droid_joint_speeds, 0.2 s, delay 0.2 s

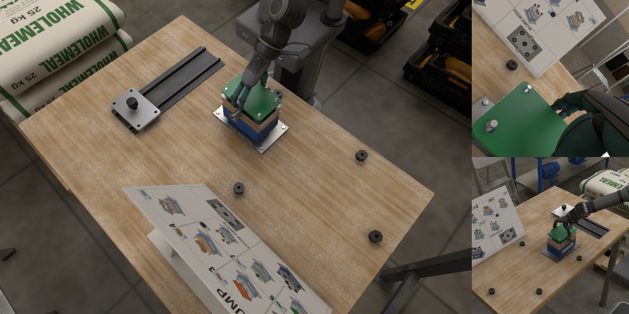R joints -26 11 15 105 -43 44 67, 459 245 974, 2 -3 -100, 100 -4 2, 81, tips 5 -9 102, 20 87 103, 3 88 104. Torso joints 487. Base. Camera 825 564 1603, -30 -32 -90, -70 72 -2

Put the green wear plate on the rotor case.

[-0.01, 0.02, -0.02, 0.06, -0.06, -0.06, 0.08, 0.14, 0.000, 0.000, 0.000, 0.000, 0.000, 0.000, 0.000, 0.000, 0.000, 0.000, 0.000, 0.000, 0.00]
